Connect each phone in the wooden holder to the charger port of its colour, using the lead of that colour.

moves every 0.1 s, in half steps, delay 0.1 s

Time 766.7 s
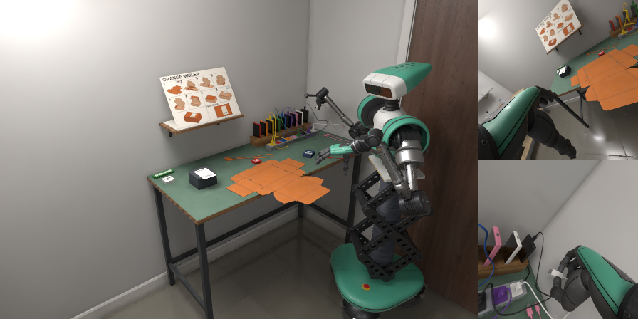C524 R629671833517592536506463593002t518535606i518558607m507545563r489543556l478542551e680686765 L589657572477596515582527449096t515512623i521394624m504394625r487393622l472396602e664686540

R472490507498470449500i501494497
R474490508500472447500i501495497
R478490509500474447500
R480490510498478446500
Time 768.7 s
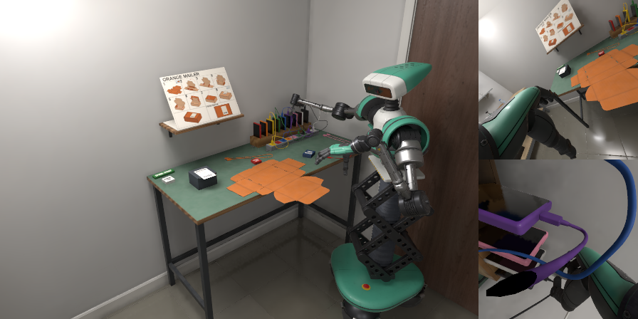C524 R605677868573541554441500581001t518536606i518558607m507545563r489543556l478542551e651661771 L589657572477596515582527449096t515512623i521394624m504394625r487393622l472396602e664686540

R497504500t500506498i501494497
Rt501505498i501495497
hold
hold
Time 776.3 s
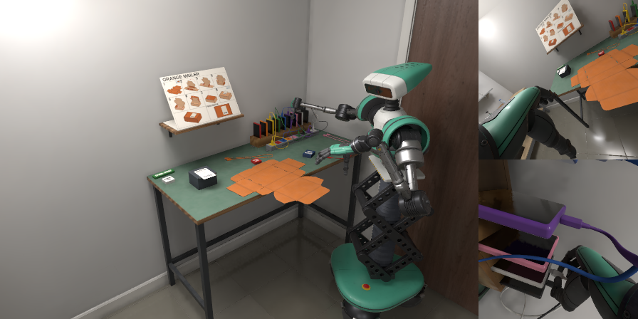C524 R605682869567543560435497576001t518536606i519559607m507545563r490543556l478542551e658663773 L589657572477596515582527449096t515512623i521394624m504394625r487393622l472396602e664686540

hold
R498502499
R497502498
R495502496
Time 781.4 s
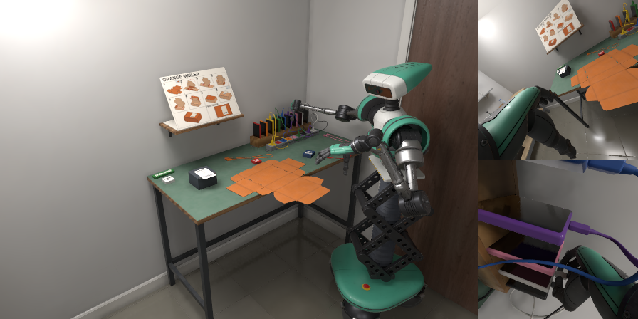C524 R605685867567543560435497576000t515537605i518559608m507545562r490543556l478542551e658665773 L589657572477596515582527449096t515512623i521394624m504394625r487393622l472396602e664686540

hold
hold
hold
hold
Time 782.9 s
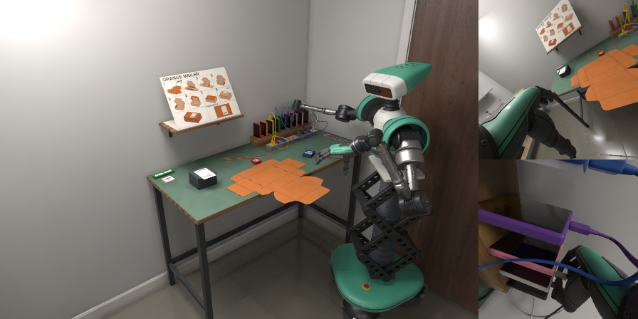C524 R604685867568543560435497576005t515533606i518562608m507545562r490543556l478542551e658665773 L589657572477596515582527449096t515512623i521394624m504394625r487393622l472396602e664686540

Rt500499499
Ri500501500
hold
hold
Ri499499500
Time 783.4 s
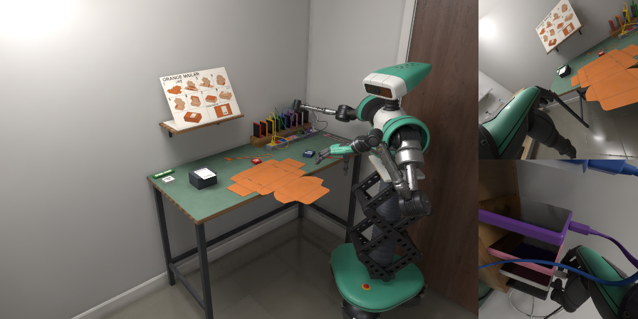C524 R604685867568543560435497576007t515532605i518564608m507545562r490543556l478542551e658665773 L589657572477596515582527449096t515512623i521394624m504394625r487393622l472396602e664686540

hold
R499498502
R499496502
R499492502
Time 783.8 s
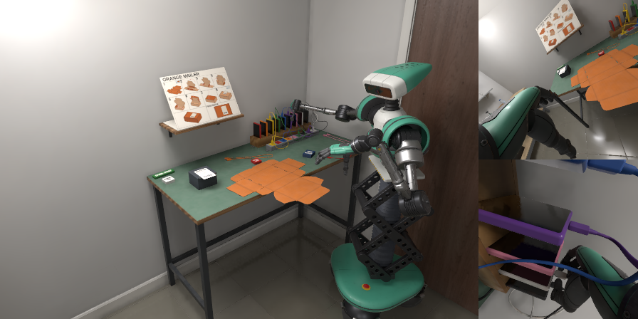C524 R604685868568543560435497576007t515532605i518563608m507545562r490543556l478542551e657664773 L589657572477596515582527449096t515512623i521394624m504394625r487393622l472396602e664686540

R502492501i500499500
R502494501i500500499m500499502r500499502l500499501
Rt501499501i500501500m500499505r500498504l500499504
Rt502502501i500497500m500499512r500497510l501498509
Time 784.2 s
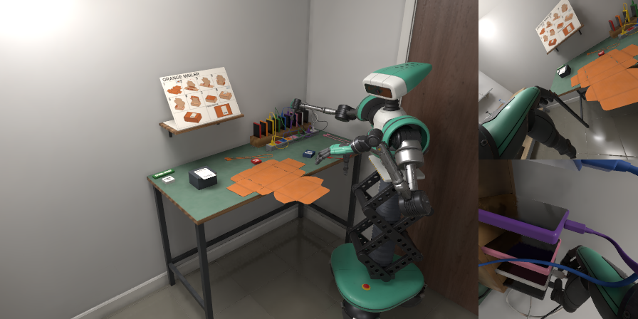C524 R604683868568543560435497576006t515532605i518563607m507545563r490543557l478541551e657664773 L589657572477596515582527449096t515512623i521394624m504394625r487393622l472396602e664686540

Rt502504501i500496501
Ri500495500
Ri500501500l500500501
Rt501501499i501496498
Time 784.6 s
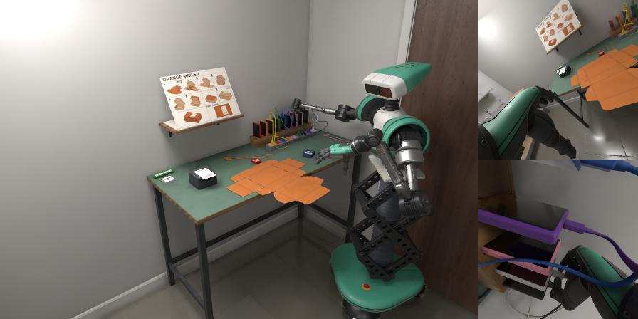C524 R604683868568543560435497576002t517535607i518560608m507544574r490540566l479539560e657664773 L589657572477596515582527449096t515512623i521394624m504394625r487393622l472396602e664686540

Rt501509495i502489494m500500497r500501498l500500498
Rt502515490i504482489r500500497l501500497
Rt502517490i504482489m500500497
Rt502517490i504482489m500500497r500500497l501501497
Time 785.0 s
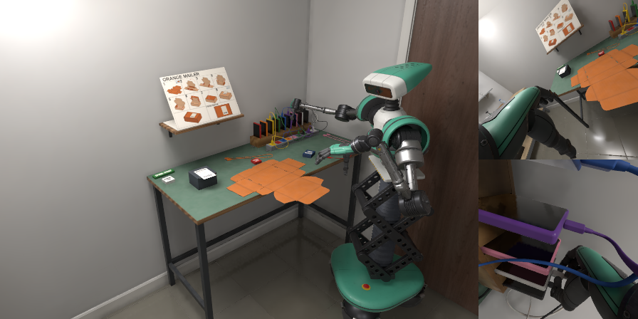C524 R604683868568543560435497576000t518536605i518559607m507544572r490540564l479539558e657664773 L589657572477596515582527449096t515512623i521394624m504394625r487393622l472396602e664686540

Rm500500497r500500497
Rt502517489m500500497l500500498
Ri504482488m500500497r500500497l500500498
hold
Rt503521486i505479485m500500497r500501497l500501498
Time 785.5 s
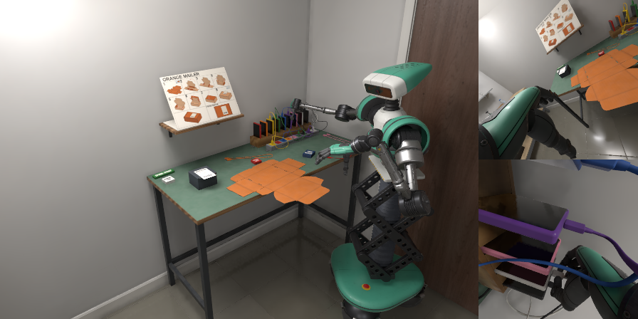C524 R604683868568543560435497576000t518536606i518559608m507544567r490540559l479540554e657664773 L589657572477596515582527449096t515512623i521394624m504394625r487393622l472396602e664686540

R500502500t504523483i506476482m500500497l500501498
R500506500t504524483m500500497r500501498l500501498
R500510500t504525482i506475481m500501498l500501498
R499512502m500501498r500501499
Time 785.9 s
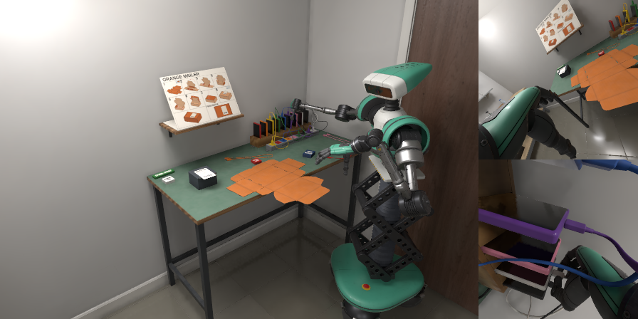C524 R605684868568543560435496576000t518537606i518558608m507544564r490541557l478541552e657664773 L590657571477596515582527449096t515512623i521394624m504394625r487393622l472396602e664686540

R499516502
R497518500
R497518500r499501499
R499520502
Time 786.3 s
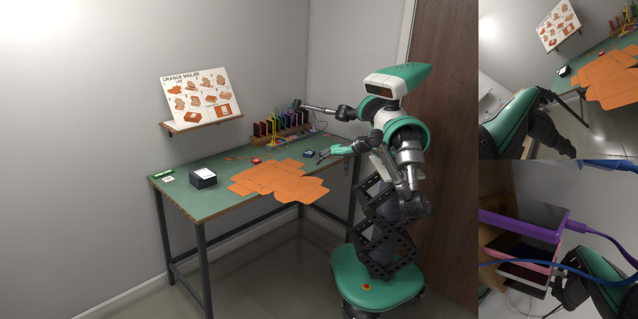C524 R605684868567543560435496576000t517537605i518559608m507545563r490542556l478542551e657664773 L590657571477596515582528449096t515512623i521394624m504394625r487393622l472396602e664686540

hold
hold
hold
R499520502498496499500
R500522503498494499500
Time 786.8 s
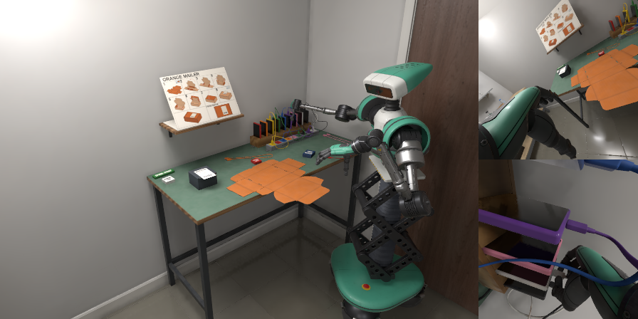C524 R605684868567543560435496576000t516537605i518559608m507545562r490543556l478542551e658664773 L590657571477596515582528449096t515512623i521394624m504394625r487393622l472396602e664686540

R499524502498500499500
R496524502498508499500
R496526502497504498500
R499526502497494498500
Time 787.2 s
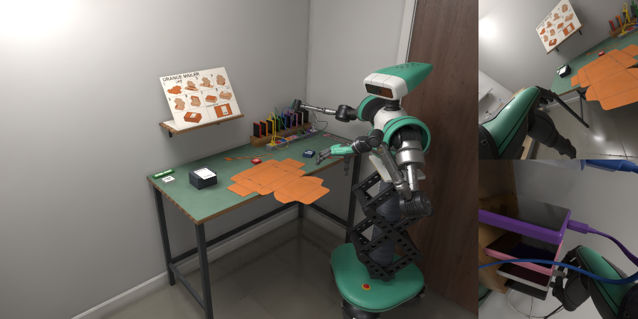C524 R604685868568543559436495577000t515538605i518559608m507545562r490543556l478542551e656665772 L590657571477596515582528449096t515512623i521394624m504394625r487393622l472396602e664686540

R500526503
R499526502498500499500
hold
hold
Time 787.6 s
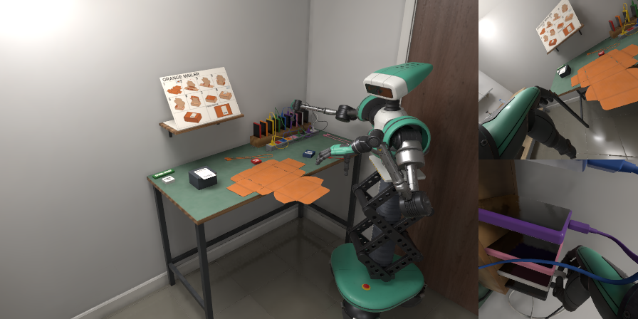C524 R605685868567543561435495576000t514538605i518559608m507545562r490543556l478542551e657665773 L590657571477596515582528449096t515512623i521394624m504394625r487393622l472396602e664686540

hold
hold
R499526504497498498500
R499528504497496498500
hold
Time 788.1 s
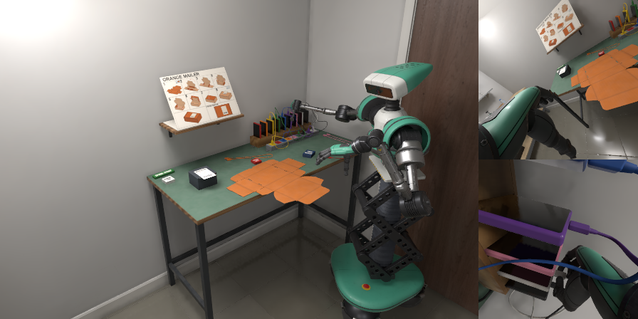C524 R605685868567543561434495575000t514538605i518559608m507545562r490543556l478542551e658665773 L590657571477596515582528449096t515512623i521394624m504394625r487393622l472396602e664686540

R498530503497502498500
hold
R498530503
hold
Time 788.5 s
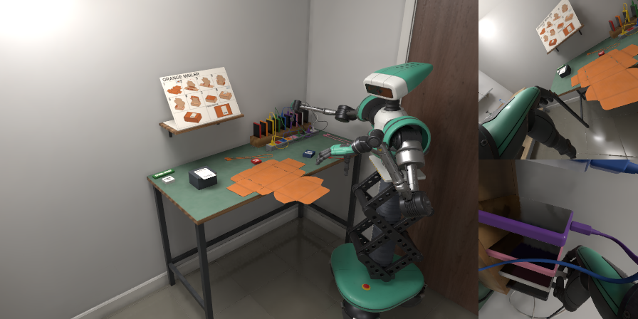C524 R605686868567543560435495576000t513538605i518559608m507545562r490543556l478542551e657665772 L590657571477596515582528449096t515512623i521394624m504394625r487393622l472396602e664686540

hold
hold
R499518502t504512493i503486492
R500510500t500501500i500499500
R502506501t500499500i500501500
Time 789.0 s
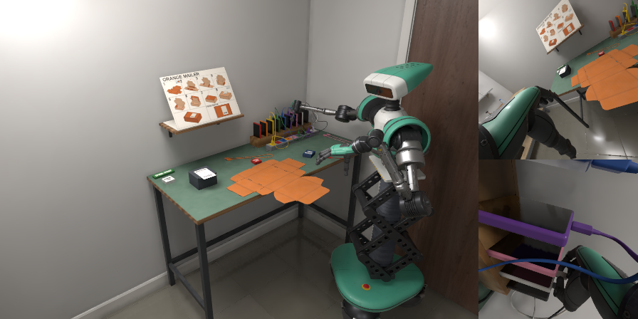C524 R604686868567543560435495576000t513537604i518559607m507545562r490543556l478542551e657665773 L590657571477596515582528449096t515512623i521394624m504394625r487393622l472396602e664686540

R502504501t500499500i500501500
R503500500t501498500i500501499
R500498497t501497501i500501499
R492486494t502490502i499508500m500499504r500500503l500499503
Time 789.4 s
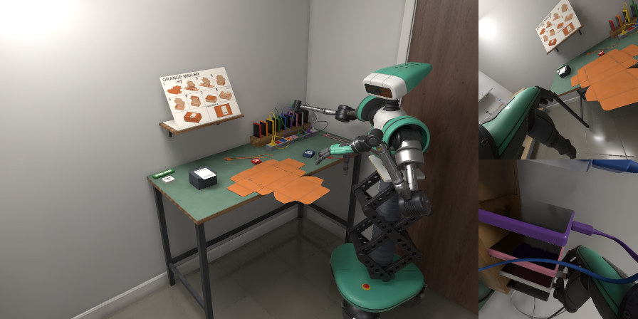C524 R605686868567543560435497576003t513535605i518561608m507545562r490543556l478542551e658665773 L589657572477596515582527449096t515512623i521394624m504394625r487393622l472396602e664686540

R485470486t502495501i499504500m500499506
R485446474t502493502i499507500r500499503l501497504
R494428461t502497500i500502500m500500506r500498506l501499504
R521420446500502500500t502497500m499500506r500499504l500500503
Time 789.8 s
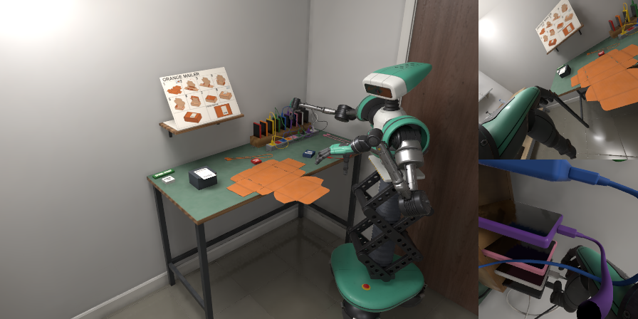C524 R602678864567543560435497576013t515527607i517568607m507544568r490542559l478540554e658663774 L589657572477596515582527449096t515512623i521394624m504394625r487393622l472396602e664686540

R543428432500504497500r500500504l500500503
R553450432498506496500r500500502e577450528
R552470437496506495500m500500501r500500502l501500502e566460519
R548480439495506496500r500500502e548498506
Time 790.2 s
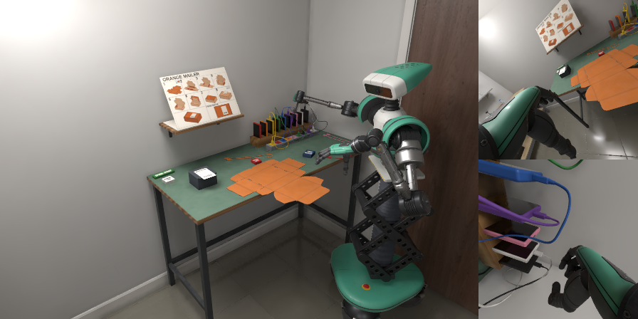C524 R610665851569542559436498577016t517525606i517569608m506544573r490541564l478539558e673655779 L590657572477596515582527449096t515512623i521394624m504394625r487393622l472396602e664686540

R549490442495510506500r500500502l501500501e535540494
R554496448496516519500r500499501
R550510463496520535500
R538522479497524548500
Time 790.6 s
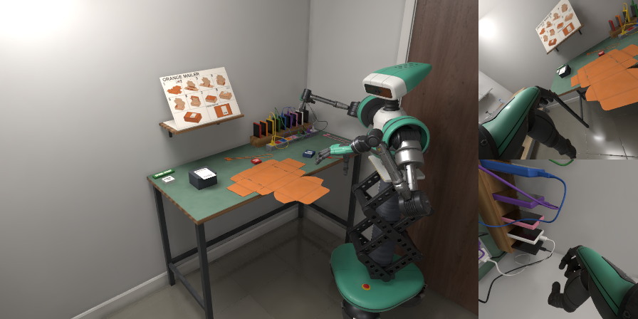C524 R620663839569550553442495581016t517525606i517569608m506544574r490540566l479539559e680666776 L589657572477596515582527449096t515512623i521394624m504394625r487393622l472396602e664686540

R531530488498524553500
R528532489498524556500
R530534490499526554500
R533532490499528554500
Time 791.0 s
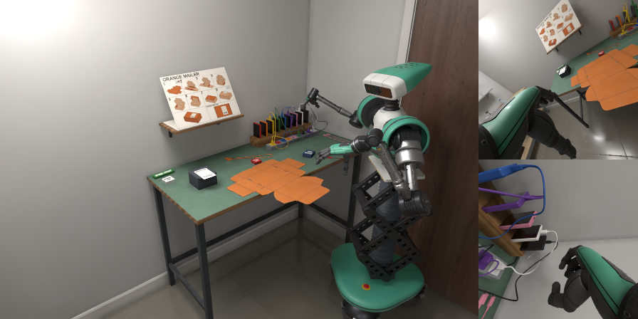C524 R626670835551575541462477590016t517525606i517569608m506544574r490540566l479539559e682680769 L589657572477596515582527449096t515512623i521394624m504394625r487393622l472396602e664686540

R536532489499530552500
R537532490498534549500e506546462
R537532490500536547500
R538532489500536547500
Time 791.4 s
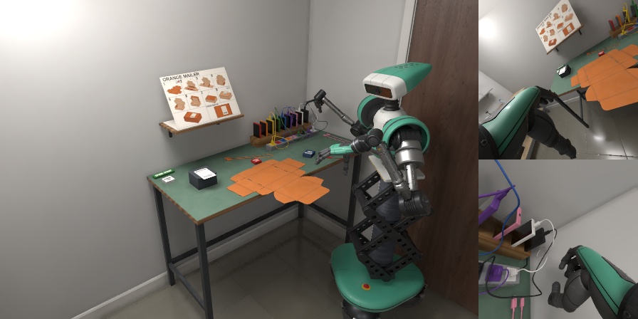C524 R633677833528591532494469595016t517525606i517569608m506544574r490540566l479539559e683691761 L589657572477596515582527449096t515512623i521394624m504394625r487393622l472396602e664686540

R540534487498536549500
R541534488498538546500
R544536488499542542500
R546538485498544539500
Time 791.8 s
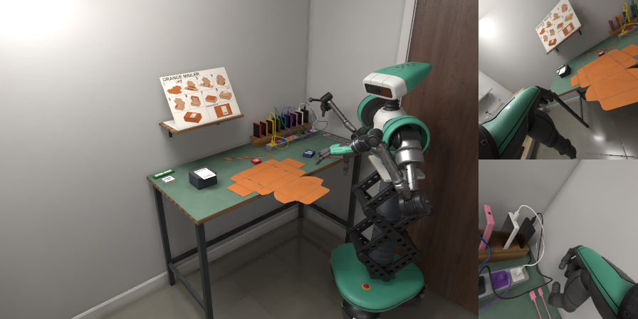C524 R640685830502596527530474592016t517525606i517569608m506544574r490540566l479539559e681700750 L589657572477596515582527449096t515512623i521394624m504394625r487393622l472396602e664686540

R548538483498546539500e492532454
R549538482500548537500
R548542483499546534500
R542546487499542532500
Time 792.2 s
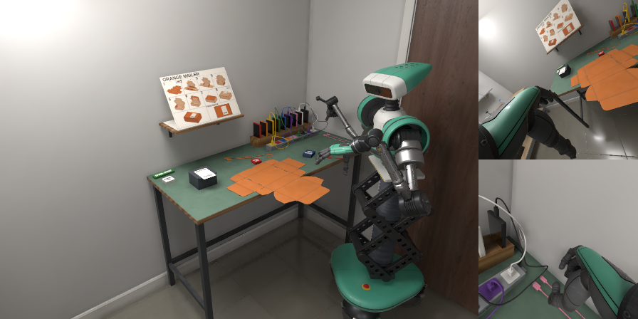C524 R650693827484594529565488575016t517525606i517569608m506544574r490540566l479539559e678707739 L589657572477596515582527449096t515512623i521394624m504394625r487393622l472396602e664686540

R526558495498530523500
R509570504499518512500
R497580510499508504500e508512466
R489584514e525508476
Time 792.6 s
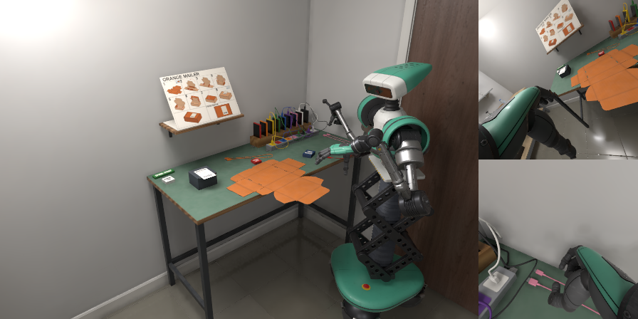C524 R654706826476592532579500561016t517525606i517569608m506544574r490540566l479539559e677710731 L589657572477596515582527449096t515512623i521394624m504394625r487393622l472396602e664686540

R490572513e522506484
R494552508e511504488
R496528505
hold
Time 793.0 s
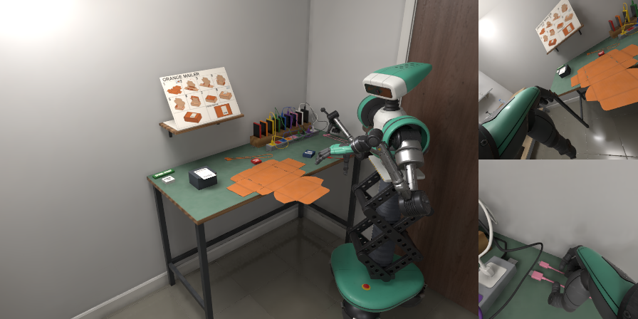C524 R652720829476592532579500561016t517525606i517569608m506544574r490540566l479539559e680711728 L589657572477596515582527449096t515512623i521394624m504394625r487393622l472396602e664686540

hold
hold
Rt500495500i499504500
Rt498490501i498510500
Rt498485508i498515508
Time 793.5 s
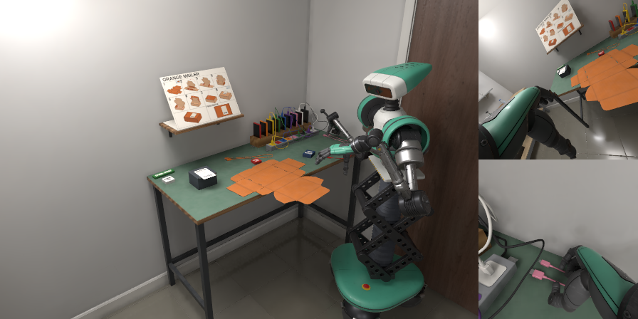C524 R652720829476592532579500561019t517523606i517570608m506544574r490540566l479539559e680711728 L589657572477596515582527449096t515512623i521394624m504394625r487393622l472396602e664686540

Rt498485514i498517516
Rt499489514
Rt500494509
hold
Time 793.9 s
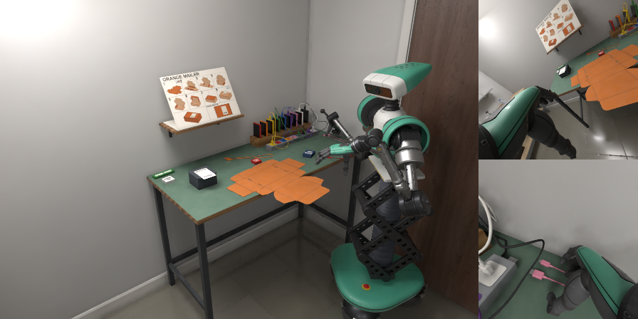C524 R652720829476592532579500561046t515506621i514590623m506544574r490540566l479539559e680711728 L589657572477596515582527449096t515512623i521394624m504394625r487393622l472396602e664686540

hold
Rt500499500
hold
Rt500499500
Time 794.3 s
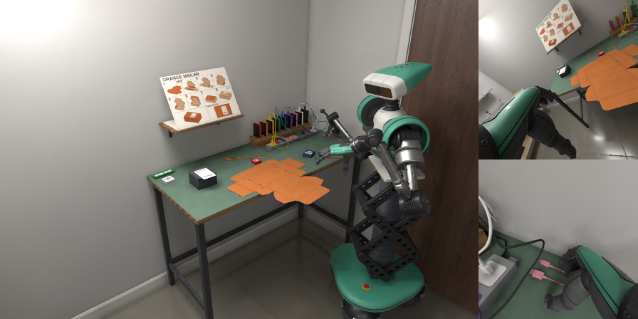C524 R652720829476592532579500561047t515505623i514589624m506544574r490540566l479539559e680711728 L589657572477596515582527449096t515512623i521394624m504394625r487393622l472396602e664686540

hold
hold
R477496508494500508500
R452492517490498517500
R446494519488498519500
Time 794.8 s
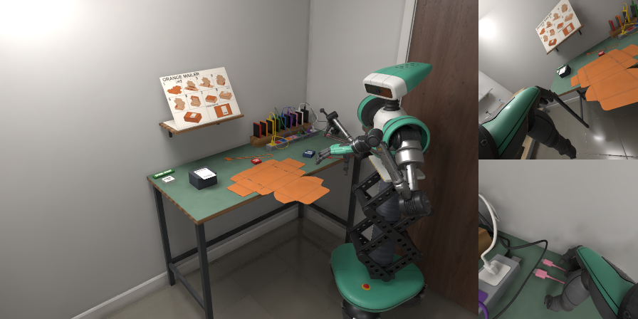C524 R647719830470591528579507561047t515504623i514589624m506544574r490540566l479539559e676710731 L590657572477596515582527449096t515512623i521394624m504394625r487393622l472396602e664686540

R454502515489500514500
R474510508494500508500
R492516504
R510514507
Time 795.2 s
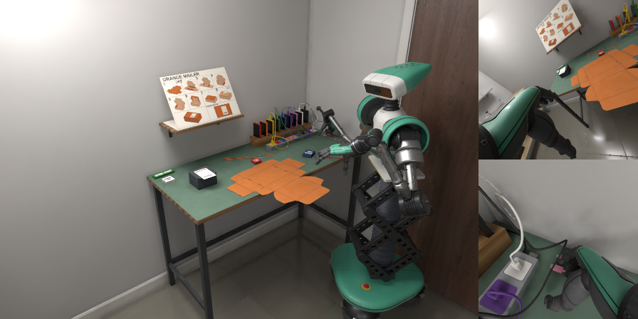C524 R641721832464590524578515561047t515504623i514589624m506544574r490540566l479539559e671709734 L589657572477596515582527449096t515512623i521394624m504394625r487393622l472396602e664686540

R520506513
R524502518
R522502517
R516500512i500502500
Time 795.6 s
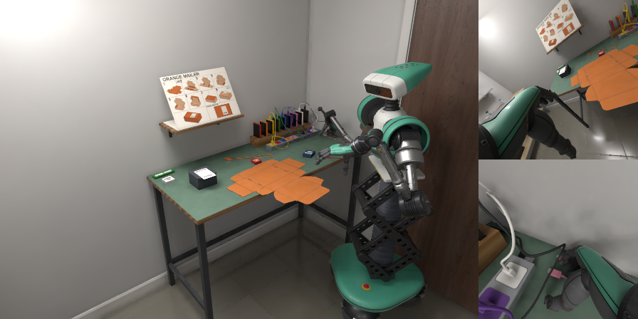C524 R645722835464590524578515561046t515504623i515587624m506544574r490540566l479539559e673708735 L589657571477596515582527449096t515512623i521394624m504394625r487393622l472396602e664686540

R508502506t500501498i500500495
R500504503501500498500t500505493i500494487
R496506499502500497500t501511484i501490485
R496508499504500495500t501511485i502489489
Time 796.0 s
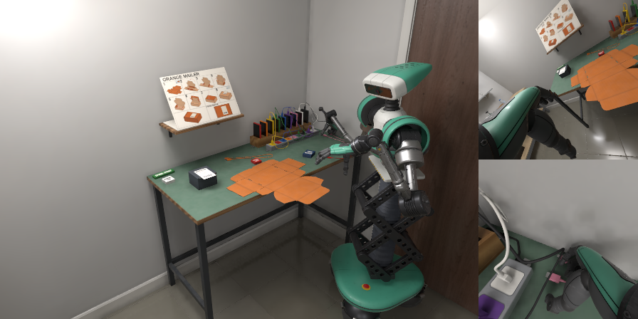C524 R646723836465590525578513561037t516510616i515580612m506544574r490540566l479539559e673708735 L589657572477596515582527449096t515512623i521394624m504394625r487393622l472396602e664686540

R497510500505500494500t501511490i502490495
R497510500505500494500t501510497i501492499
R497510500504500495500t500505499
R499512502504500495500i500497500
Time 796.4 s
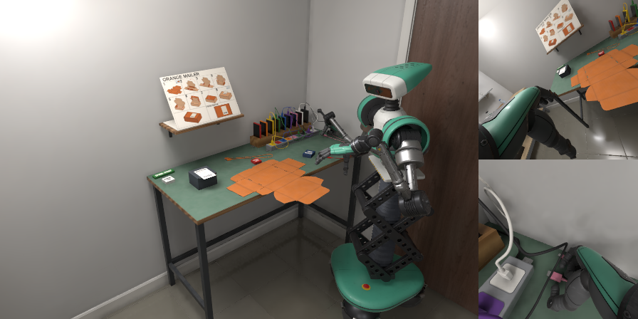C524 R645725836469591527578508562019t517523607i517570608m506544574r490540566l479539559e674709734 L589657572477596515582527449096t515512623i521394624m504394625r487393622l472396602e664686540

R499514502504500495500
R499510502505500494500t500501500
R499504502505500494500t500499500e510500500
R500500500504500495500t501503499i501496498m500500499r500500499
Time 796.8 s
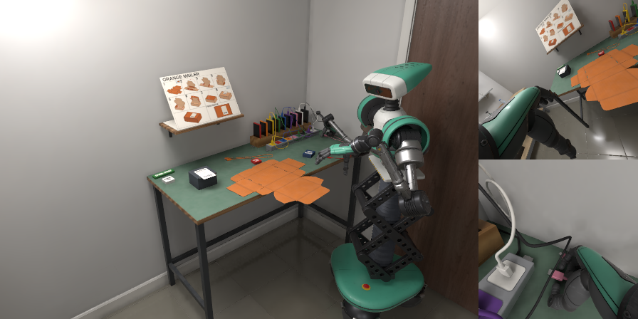C524 R645727837473591530578503562018t516523606i517569608m506544574r490540566l479539559e675709733 L589657572477596515582527449096t515512623i521394624m504394625r487393622l472396602e664686540

R500500500505500496500t501502500i500500499m500500501r501500500
Ri500498499m500499500r500501500
R502500501i499502501m500500501r500500501
R502504501i500501501
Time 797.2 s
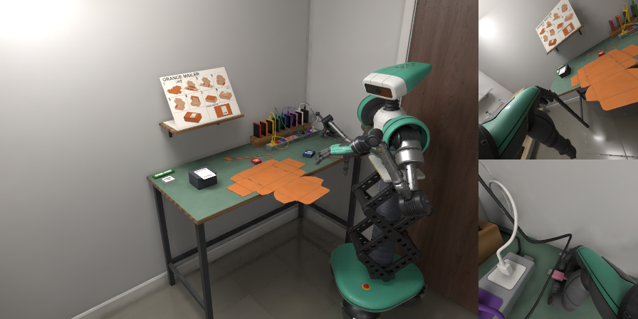C524 R645727837474591532578500562015t517525606i517567607m506543574r490540566l479539559e676709733 L589657572477596515582527449096t515512623i521394624m504394625r487393622l472396602e664686540

R500508500
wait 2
Rt499500500
hold
Rt500502500i500498500
R498506499t499502500m500500499r500500499
Rt500505499i501495499m500500497r500500497l500500498
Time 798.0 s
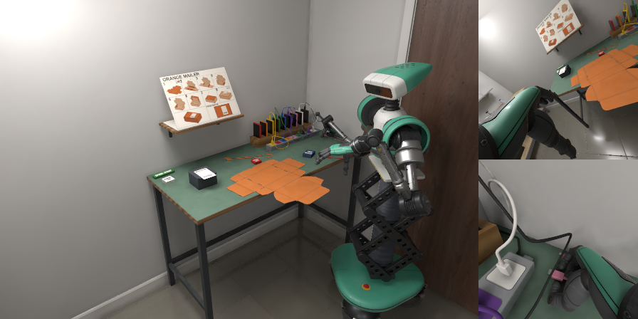C524 R645728837474591533579500562015t518526606i517568607m506544574r490540566l479539559e676709733 L589657571477596515582527449096t515512623i521394624m504394625r487393622l472396602e664686540

R500506500t500507498i501493498
Rt500507498m500500497r500500497l501500497
Rt500506499i500496499m500500497r500500497
Ri500497499m500500497r500500497l501501498
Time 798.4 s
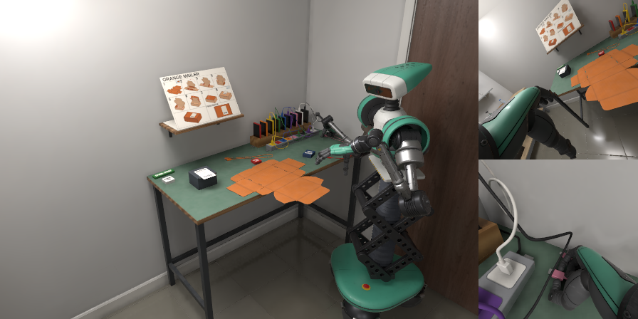C524 R645728837474591532578500562006t518532604i518562606m506544571r490540563l479539557e676710733 L589657572477596515582527449096t515512623i521394624m504394625r487393622l472396602e664686540

Rt500504500m500500497r500500497l500500498
Rt500504499i501496499m500500497r500500497l500500498
Rt500505499i501495499m500500497l500500498
Rm500500497r500501497l500501498
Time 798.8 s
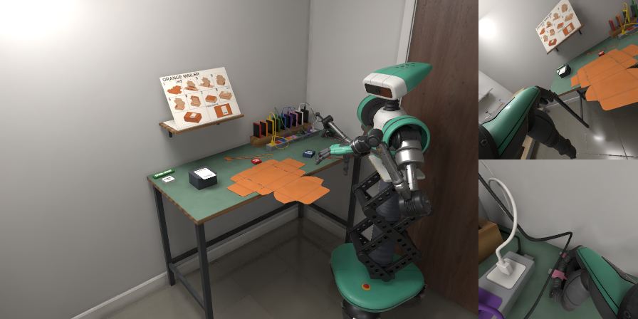C524 R645728837474591532578500562004t518533605i518561606m506544567r490540560l479540554e676710733 L589657571477596515582527449096t515512623i521394624m504394625r487393622l472396602e664686540

R501502498t500506498i501493498m500500497l500501498
R505490494t500510496i501490496m500501498
R512472484t500511495m500501498r500501499l500501499
R520444470t500510496l500501499
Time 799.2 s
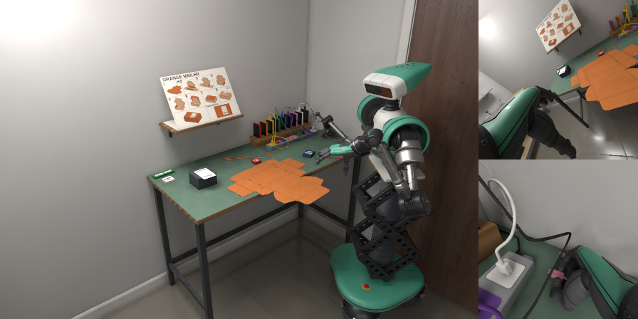C524 R646726836474591532579500562004t518534606i518561607m506544564r490541557l479541552e676710732 L589657572477596515582527449096t515512623i521394624m504394625r487393622l472396602e664686540

R524422455t500506497i501493497
R518404449i501494497r499501499e509500502
R510392450501498498500t500507497i501493497
R498384459505490496500t501508497i502491496r499501499
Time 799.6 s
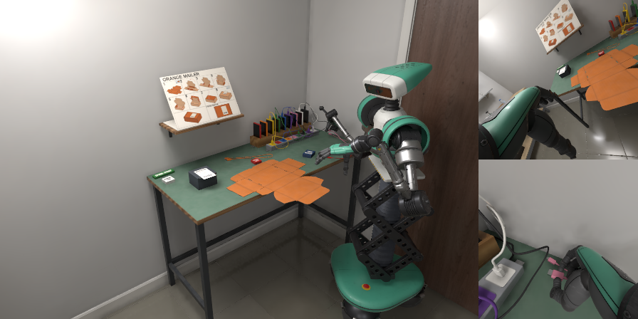C524 R650709827474591533578500562004t518534606i518561608m506545563r490542556l478542551e678710731 L589657572477596515582527449096t515512623i521394624m504394625r487393622l472396602e664686540

R492382467512482494500t501509496i502490495r500501499
R486380475520472493500t501511495i502489494e514486535
R483378482526464492500t501512494i502488493e520484540
R482376487530462490500r500501500e515480544
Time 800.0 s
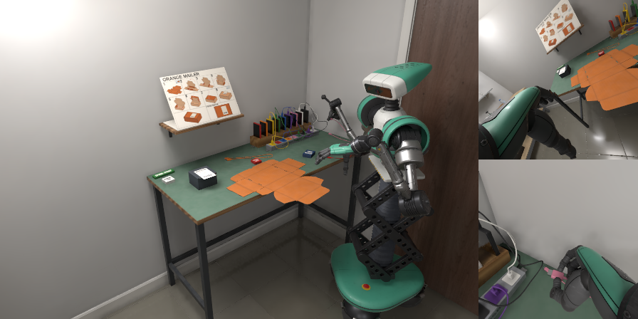C524 R648684820473588539568489573004t518534606i518560608m506545563r490543556l478542551e680707738 L589657572477596515582527449096t515512623i521394624m504394625r487393622l472396602e664686540

R482378487530462490500e506476545
R481378486530460490500t501510495i502490494e502472547
R479380484530462490500t501511494i502489493e499468552
R472382481531466488500t501512494i502488493e498462553
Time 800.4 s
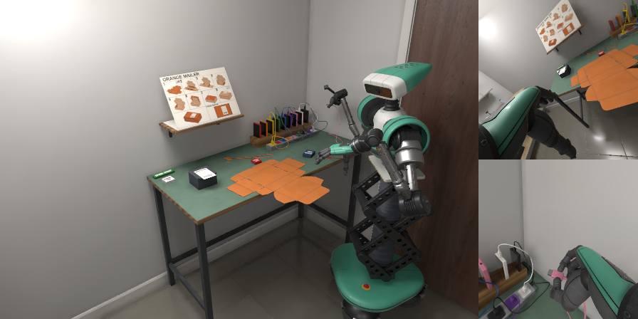C524 R644658818467581549543467584004t518534606i518560608m506545563r490543556l478542551e680701749 L589657572477596515582527449096t515512623i521394624m504394625r487393622l472396602e664686540

R465386476535470486500t501510495i502490494e496458552
R456388472538474486500t501509496i502491495e496454552
R450394467539478484500t500510495i502490494e498450553
R448394466539480484500t500511494i502489494e498444553
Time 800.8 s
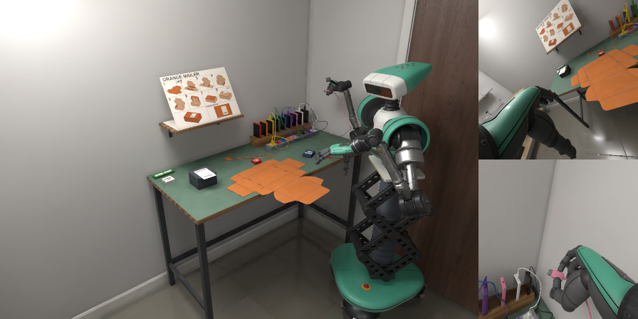C524 R635634813464571561521443579004t518534606i518560608m506545563r490543556l478542551e680691761 L590657572477596515582527449096t515512623i521394624m504394625r487393622l472396602e664686540

R448394466539480484500t500512494
R448396466539480484500t501512494
R445398464540482483500i502488493
R437406460540486483500
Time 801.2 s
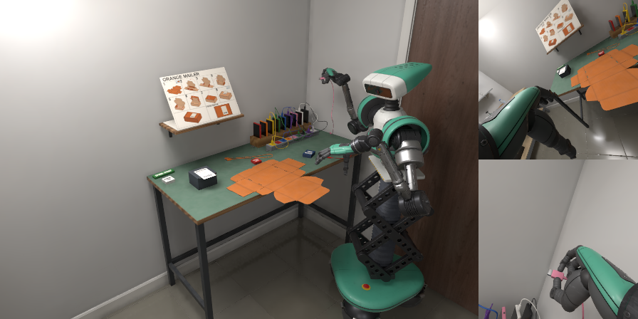C524 R624611806462556574502421561004t518534606i518560608m506545563r490543556l478542551e678677771 L589657572477596515582527449096t515512623i521394624m504394625r487393622l472396602e664686540

R428416456542488481500e502422537
R416430449544492481500e508414533
R409440444546496482500
R406444442546498482500
